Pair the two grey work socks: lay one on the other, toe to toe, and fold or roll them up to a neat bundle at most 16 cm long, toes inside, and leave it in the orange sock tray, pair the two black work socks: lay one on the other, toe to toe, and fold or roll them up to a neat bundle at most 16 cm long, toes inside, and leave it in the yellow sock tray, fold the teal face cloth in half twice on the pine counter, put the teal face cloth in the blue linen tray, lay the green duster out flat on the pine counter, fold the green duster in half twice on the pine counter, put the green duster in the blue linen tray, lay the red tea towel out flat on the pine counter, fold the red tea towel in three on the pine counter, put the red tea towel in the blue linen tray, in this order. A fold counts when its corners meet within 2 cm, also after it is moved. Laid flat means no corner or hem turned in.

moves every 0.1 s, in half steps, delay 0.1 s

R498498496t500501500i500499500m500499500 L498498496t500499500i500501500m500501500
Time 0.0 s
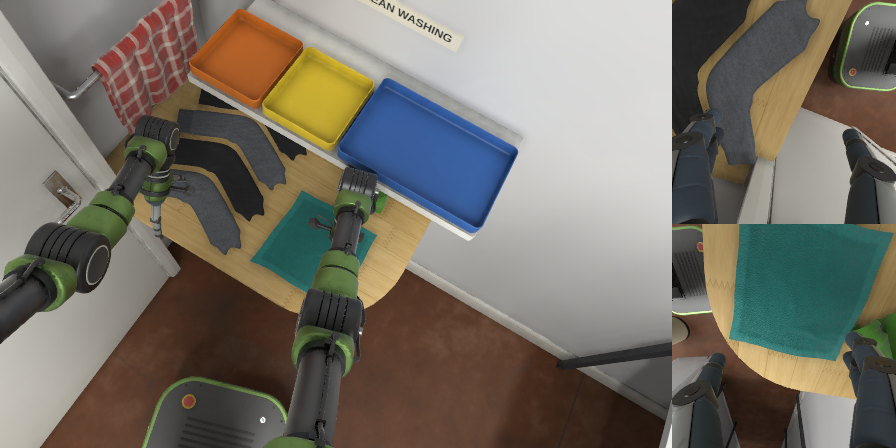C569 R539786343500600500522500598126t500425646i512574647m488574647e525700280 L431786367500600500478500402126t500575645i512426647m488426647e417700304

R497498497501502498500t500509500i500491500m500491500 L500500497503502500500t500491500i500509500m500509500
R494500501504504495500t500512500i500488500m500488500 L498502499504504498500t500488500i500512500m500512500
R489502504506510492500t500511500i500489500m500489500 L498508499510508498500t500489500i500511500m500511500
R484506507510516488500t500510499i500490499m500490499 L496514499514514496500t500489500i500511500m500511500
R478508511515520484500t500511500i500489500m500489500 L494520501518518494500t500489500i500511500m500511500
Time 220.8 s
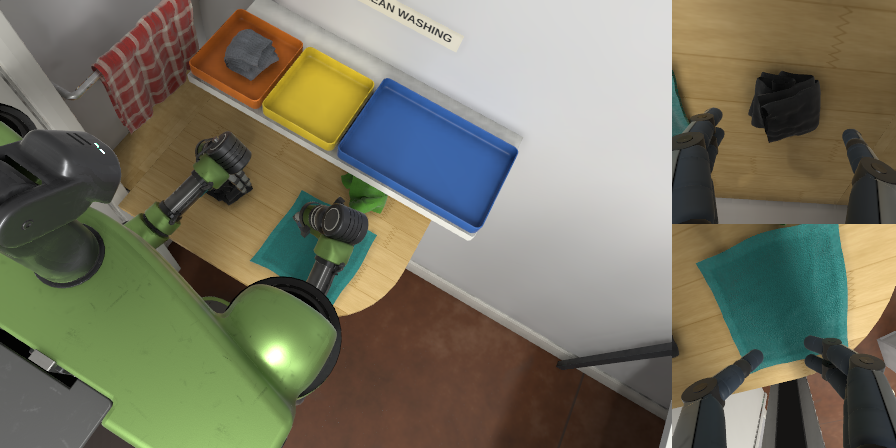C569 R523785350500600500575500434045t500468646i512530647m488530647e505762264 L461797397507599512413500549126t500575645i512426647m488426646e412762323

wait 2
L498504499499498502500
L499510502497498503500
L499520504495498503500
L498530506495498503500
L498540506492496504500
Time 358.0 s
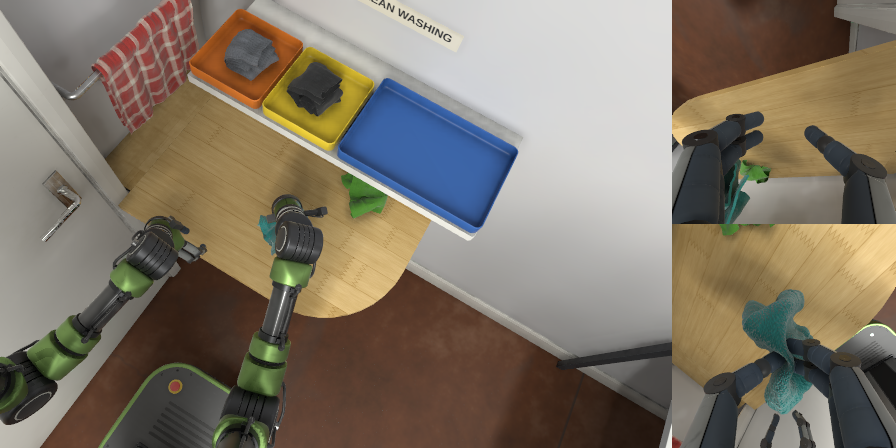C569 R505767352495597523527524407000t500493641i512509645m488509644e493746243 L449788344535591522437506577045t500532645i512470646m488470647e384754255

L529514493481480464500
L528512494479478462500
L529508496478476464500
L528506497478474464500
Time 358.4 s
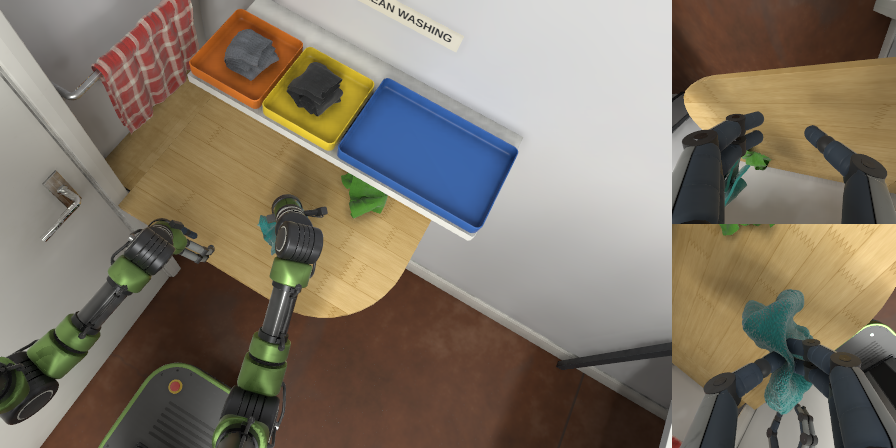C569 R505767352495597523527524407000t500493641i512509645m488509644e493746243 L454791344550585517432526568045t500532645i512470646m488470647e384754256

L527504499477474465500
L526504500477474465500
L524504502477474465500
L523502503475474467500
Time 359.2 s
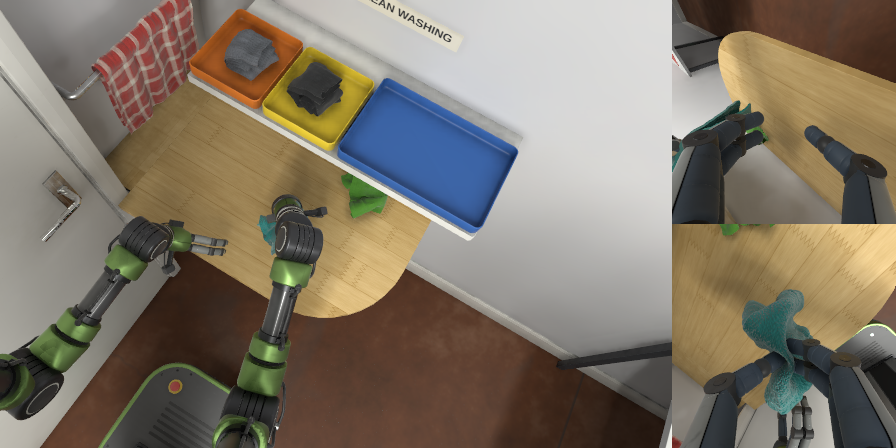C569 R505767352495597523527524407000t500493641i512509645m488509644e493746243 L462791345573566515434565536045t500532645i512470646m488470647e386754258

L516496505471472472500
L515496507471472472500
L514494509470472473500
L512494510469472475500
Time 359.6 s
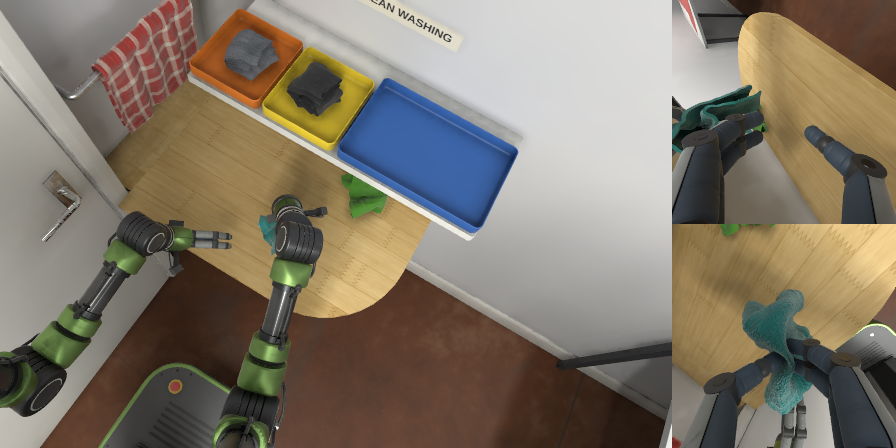C569 R505767352495597523527524407000t500493641i512509645m488509644e493746243 L465791346580557518441579515045t500532645i512470646m488470647e387754259

L512492510469472475500
L511494509469472475500
L511494509468472476500
L508494509468472476500
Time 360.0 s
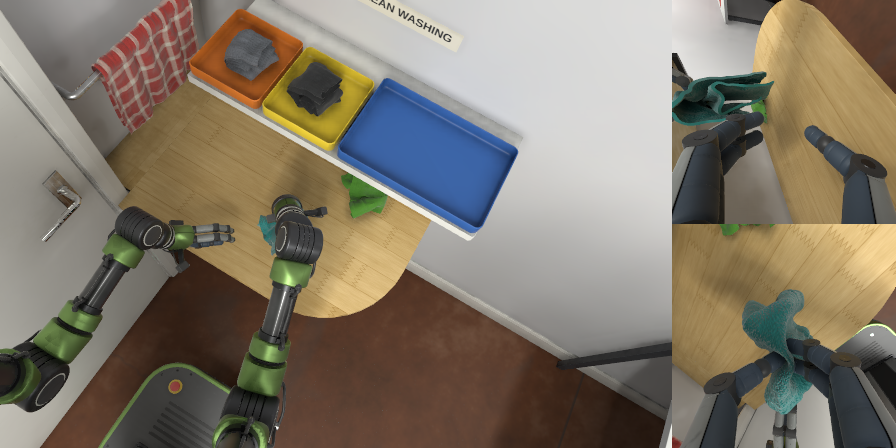C569 R505767352495597523527524407000t500493641i512509645m488509644e493746243 L467790348584550521450587496045t500532645i512470646m488470647e388754260

L507494511466474478500
L507492511465474479500
L506492512465474479500
L507492511464474481500
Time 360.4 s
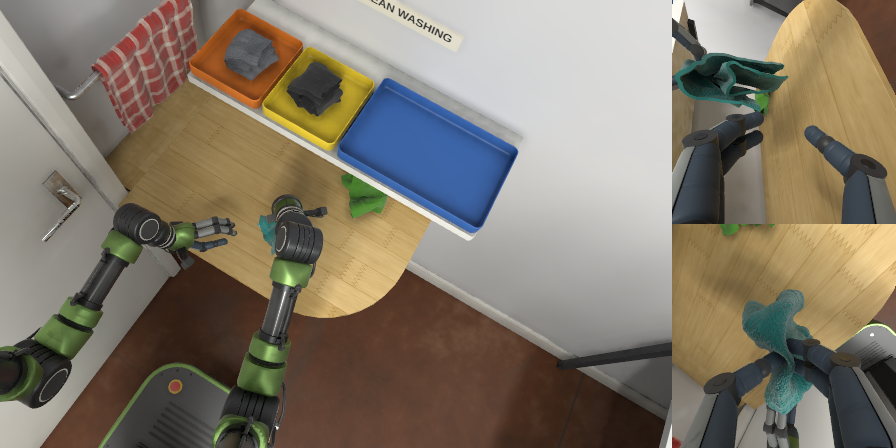C569 R505767352495597523527524407000t500493641i512509645m488509644e493746243 L468789350586543525463589473045t500532645i512470646m488470647e389754262

L505494509462474480500
L505494509462476480500
L504494508461476481500
L504492508461478481500
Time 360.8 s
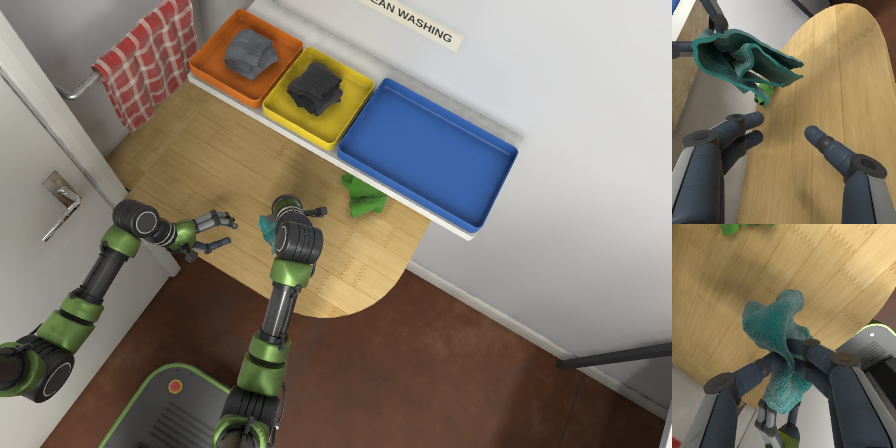C569 R505767352495597523527524407000t500493641i512509645m488509644e493746243 L469788352587539530478585452045t500532645i512470646m488470647e390754264

L504492508460478483500
L504492508460478483500
L502492507459480484500
L503492505459480484500
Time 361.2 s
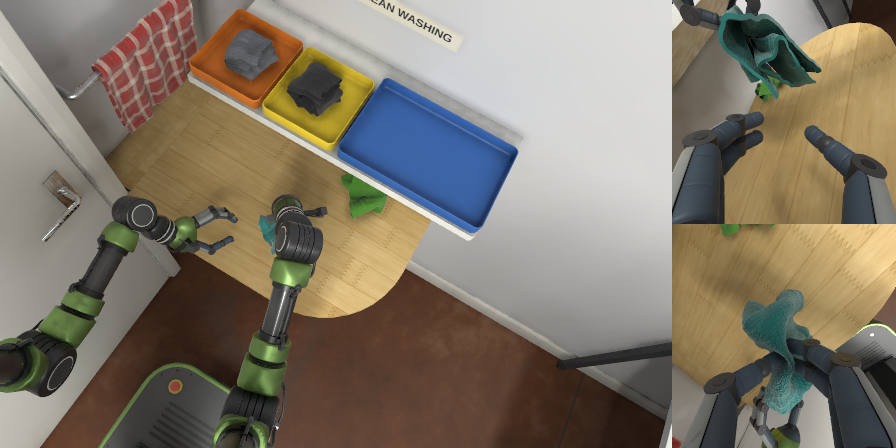C569 R505767352495597523527524407000t500493641i512509645m488509644e493746243 L470787353587538532493574433045t500532645i512470646m488470647e390754267

L503490505459482484500
L502490504459482484500
L502490504457484483500
L502490504456484485500
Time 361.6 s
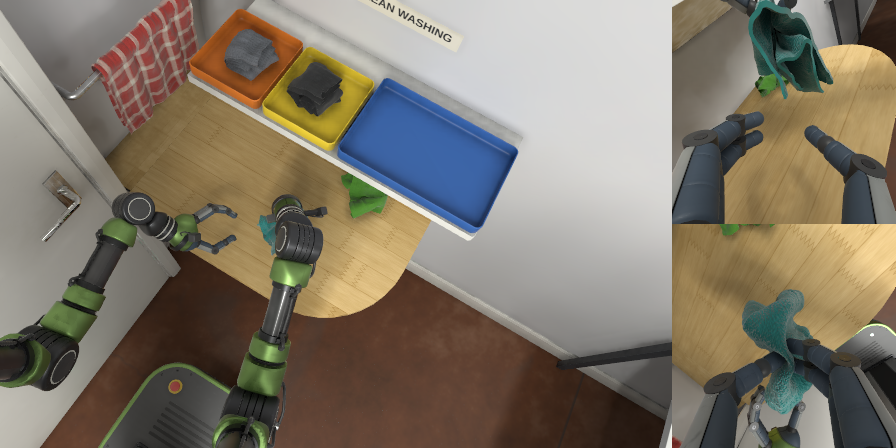C569 R505767352495597523527524407000t500493641i512509645m488509644e493746243 L470786355587538533508554416045t500532645i512470646m488470647e391753270

L500488503456486485500
L500486503456486485500
L500484500456488485500
L500484500456490485500
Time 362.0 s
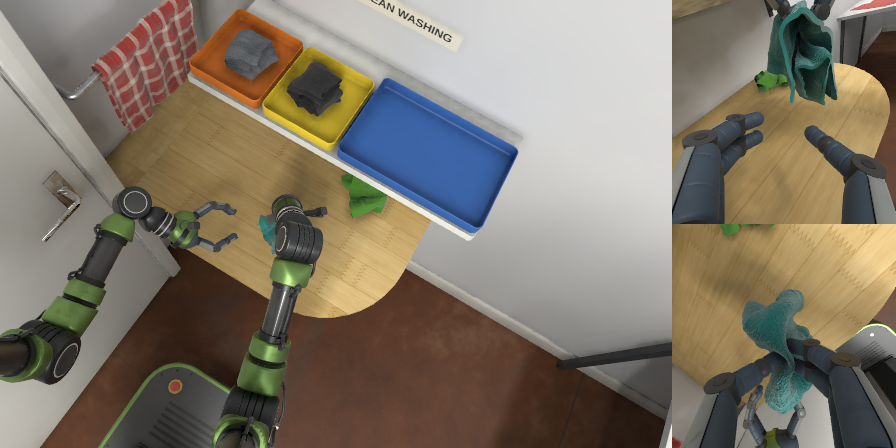C569 R505767352495597523527524407000t500493641i512509645m488509644e493746243 L471784355587538531517535408045t500532645i512470646m488470647e392753272

L498484499457492486500
L498484499462492487500
L498486499469494490500
L500488497478496492500
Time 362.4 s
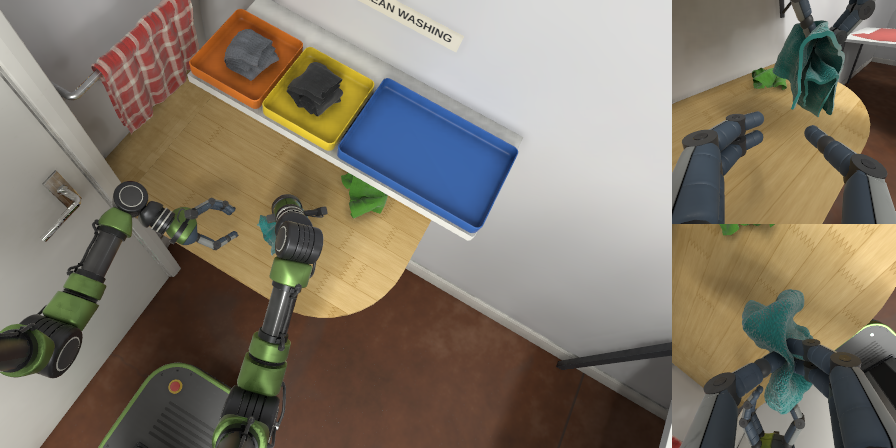C569 R505767352495597523527524407000t500493641i512509645m488509644e493746243 L471782355589538526525508404045t500532645i512470646m488470647e392753275

L500492497487498494500
hold
hold
hold
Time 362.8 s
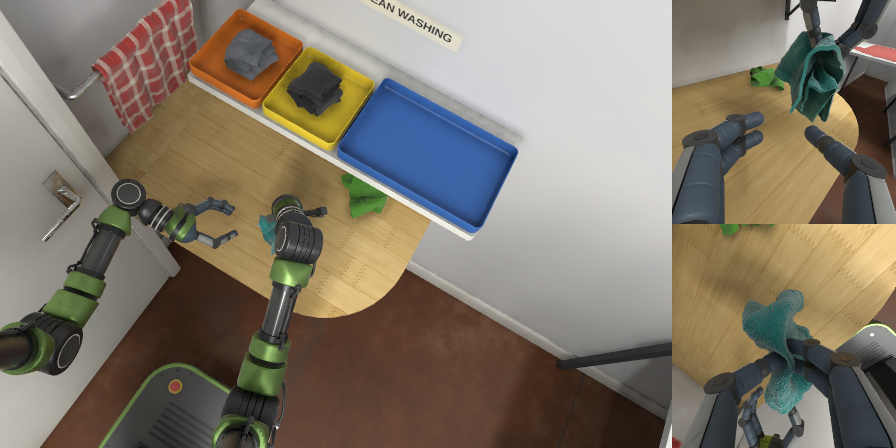C569 R505767352495597523527524407000t500493641i512509645m488509644e493746243 L471781355589537525526500404045t500532645i512470646m488470647e392753276

hold
L504498498t500495500i500505500m500505500
L510496498
L517496498i500505500m500505500
L524494499t500499500i500501500m500501500
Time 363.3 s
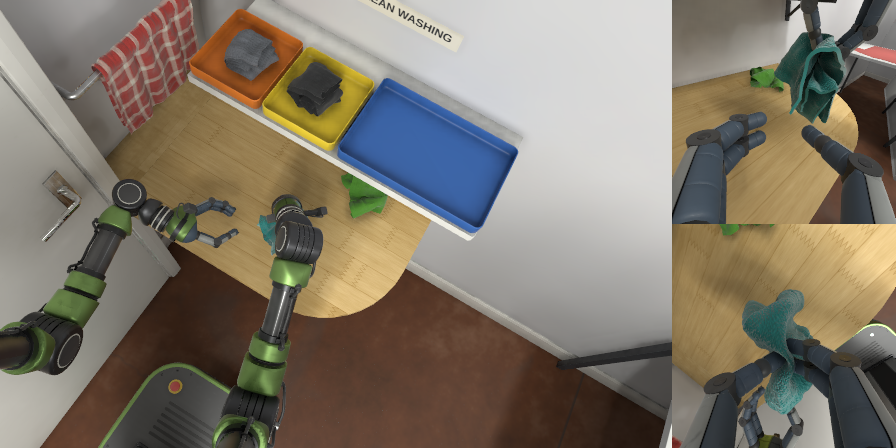C569 R505767352495597523527524407000t500493641i512509645m488509644e493746243 L471781355589537525526500404037t500527645i512474646m488474647e392752276

L530494498t500493498i500506499m500506499
L534494499t500497500i500502500m500502500
L536496501t500493499i500505499m500506499
L536498501t500501501i500500501m500500501
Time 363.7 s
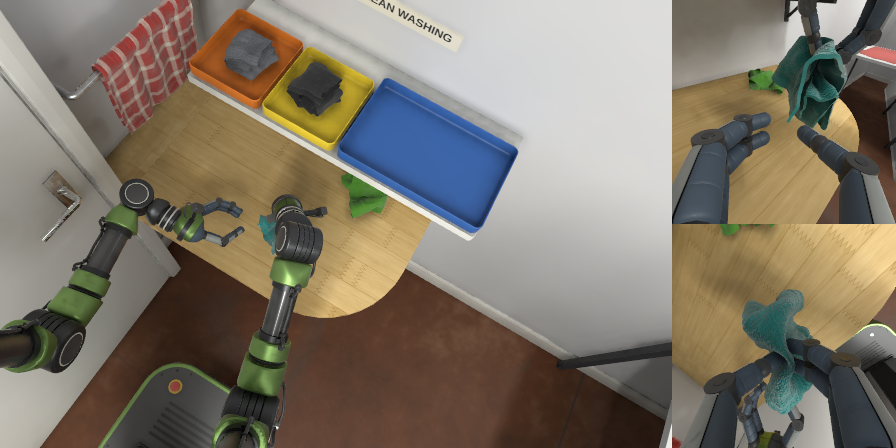C569 R505767352495597523527524407000t500493641i512509645m488509644e493746243 L476780356590537525526500404029t500523645i512477646m488477646e393752277

L534500502
L535502505
L532504505m500499500
L527506504
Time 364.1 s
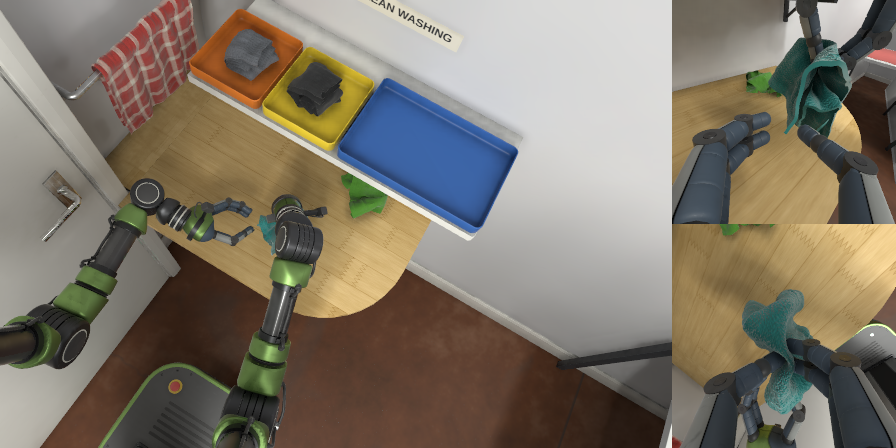C569 R505767352495597523527524407000t500493641i512509645m488509644e493746243 L481780356590537525526500404029t500524645i512477647m488477647e395752279

L522508502
L516506503
L509504502
hold
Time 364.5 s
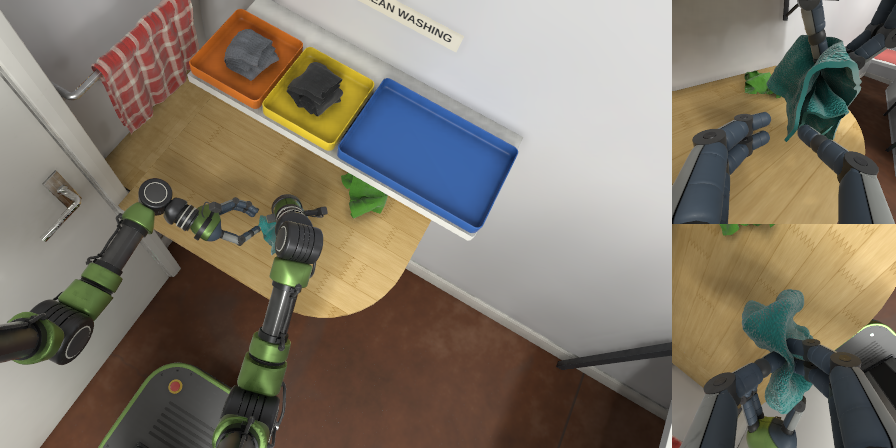C569 R505767352495597523527524407000t500493641i512509645m488509644e493746243 L485782357590537524526500404030t500524645i512477647m488477647e397751281

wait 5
L501500498
L504502498
L508504499
L511506499
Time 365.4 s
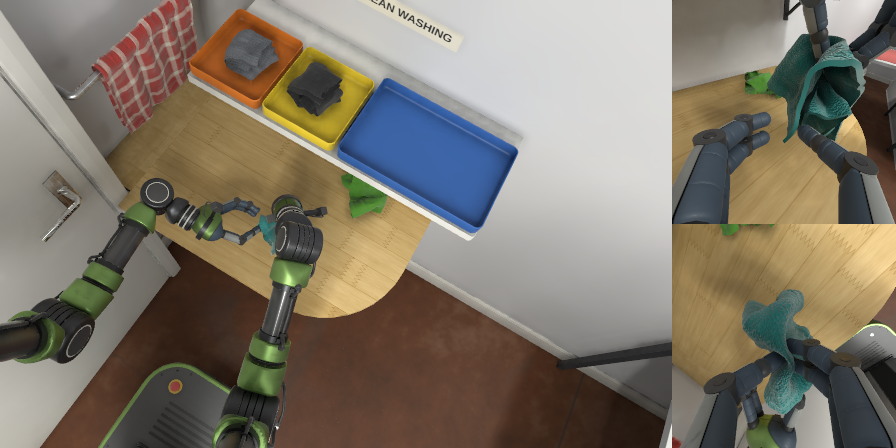C569 R505767352495597523527524407000t500493641i512509645m488509644e493746243 L486782358590537525526500404030t500524645i512477647m488477647e397751282

L513506500
L513508500
L513508500
L513508500
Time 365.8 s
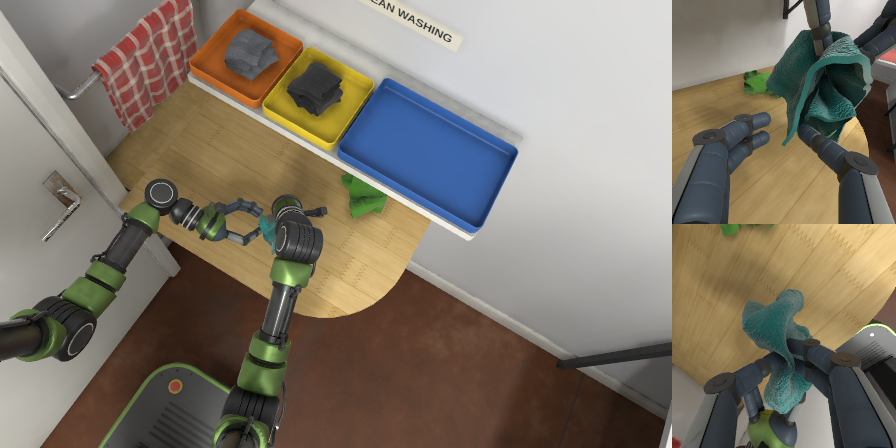C569 R505767352495597523527524407000t500493641i512509645m488509644e493746243 L488784358590537524526500404030t500524645i512477647m488477647e398751283

L511504499
L508502499t500498500i500502500m500502500
L505502497t500496499i500504499m500504499
L504500495t500497500i500504500m500504500
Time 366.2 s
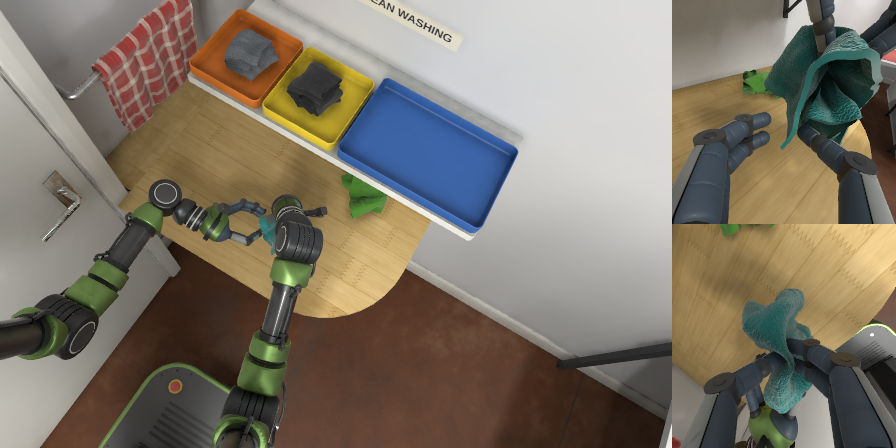C569 R505767352495597523527524407000t500493641i512509645m488509644e493746243 L489785358590537525526500404028t500523645i512478647m488478647e399750284

L502500491t500495499i500505499m500504499
L502498491t500488496i500510497m500510497
L502498491t500498500i500501500m500501500
L502498491t500494498i500506498m500506498
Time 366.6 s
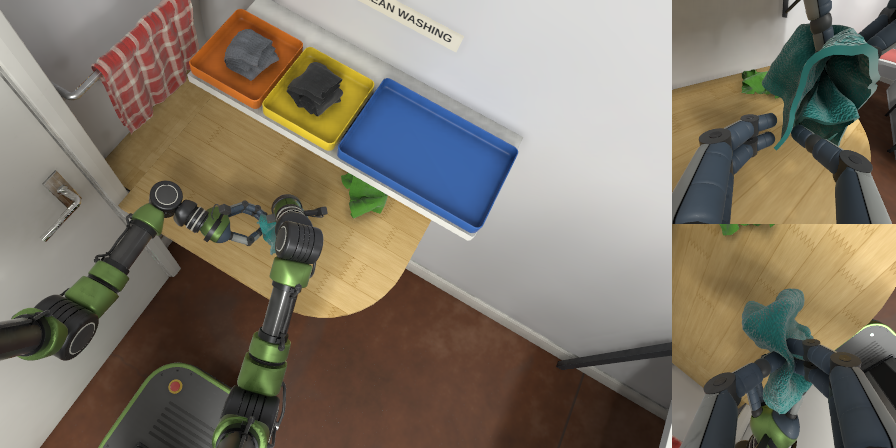C569 R505767352495597523527524407000t500493641i512509645m488509644e493746243 L490785357589537525526500404012t500514643i512486645m488485645e399750283

L502498491t500502503i500500502m500500502
L502498491t500500502i500502501m500502501
L502498491t500500502i500502501m500502501
L502498491t500496500i500504500m500504500
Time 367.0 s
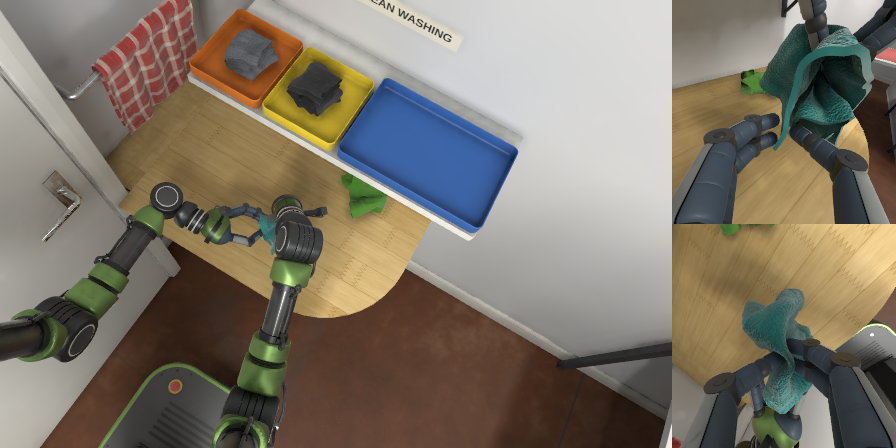C569 R505767352495597523527524407000t500493641i512509645m488509644e493746243 L490785356590537525526500404011t500515645i512487646m488487646e398751282

L501498493t500495500i500505500m500504500
Lt500495500i500504500m500504500
Lt500496500i500505500m500504500
Lt500495500i500505500m500504500
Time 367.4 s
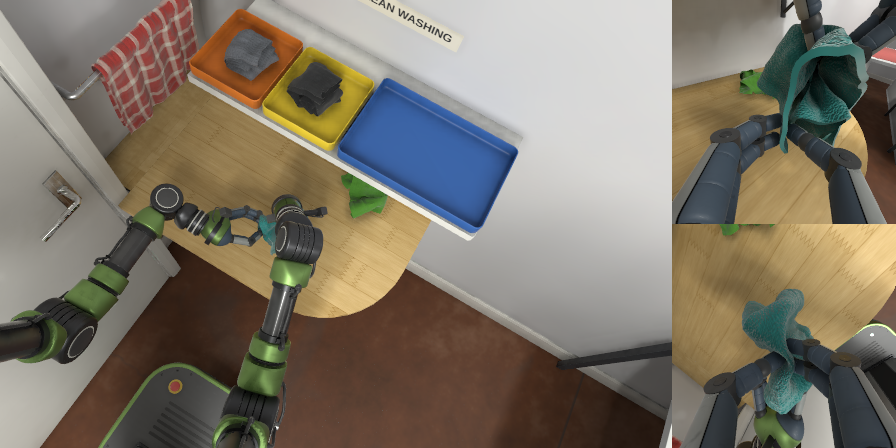C569 R505767352495597523527524407000t500493641i512509645m488509644e493746243 L490785356590537525526500404001t500509646i512492647m488491647e398751282

Lt500495500i500505500m500505500
Lt500494500i500506500m500505500
Lt500499499i500507499m500506499
Lm500507499
Lt500488494i500510495m500508496
Lt500476488i500517491m500516492
Lt500466480i500525485m500523486
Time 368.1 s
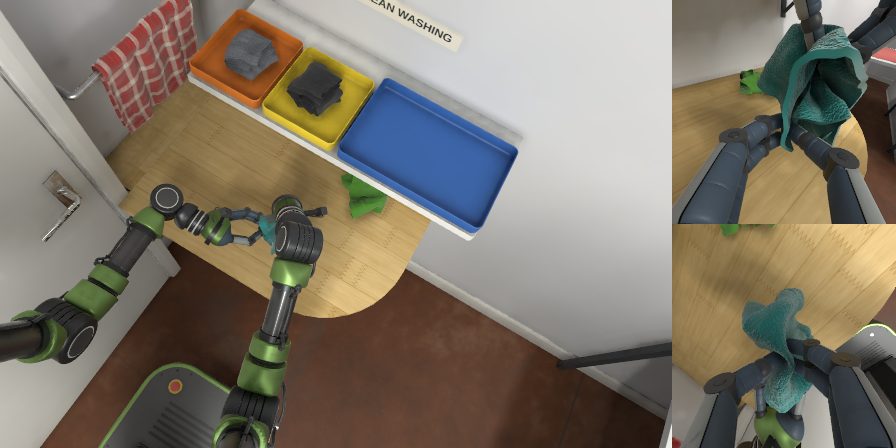C569 R505767352495597523527524407000t500493641i512509645m488509644e493746243 L490785356590537525526500404000t500510647i512495648m488495648e398751282

Lt500467479i500526484m500524486
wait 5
R500500497t500518490i500483492m500484492
R500502497t500507497i500493497m500493497
R500504497t500493503i500505501m500505501
Rt500488505i500509502m500509503
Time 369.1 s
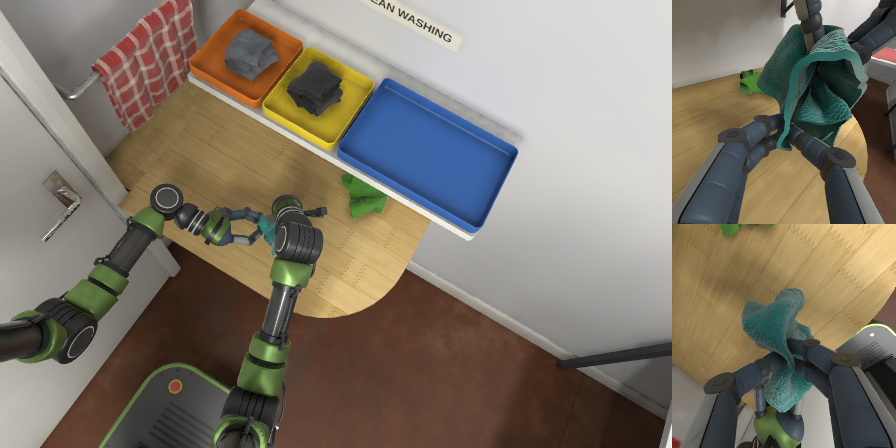C569 R505767352495597523527524407000t500493641i512509645m488509644e493746243 L490785356590537525526500404000t500506645i512495648m488496646e398751282

R500504497t500482504i500514501m500514502
Rt500490502i500508501m500508501
R498504499t500491500i500509500m500509500
R498504499t500497500i500504500m500504500
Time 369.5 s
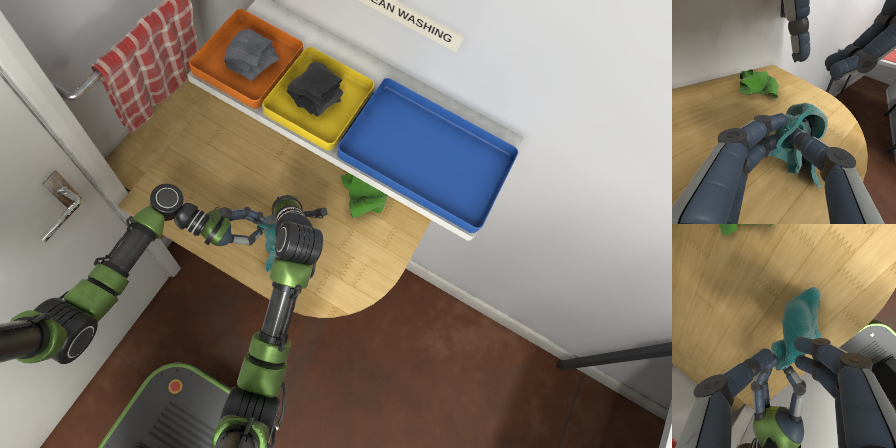C569 R505768352495597523526524407026t500477646i512521646m488521646e493746242 L490785356590537525526500404000t500506645i512495648m488496646e398751282

R498504499t500494500i500506500m500506500
R500504497t500496500
R500504497t500494500i500506500m500506500
Ri500504500
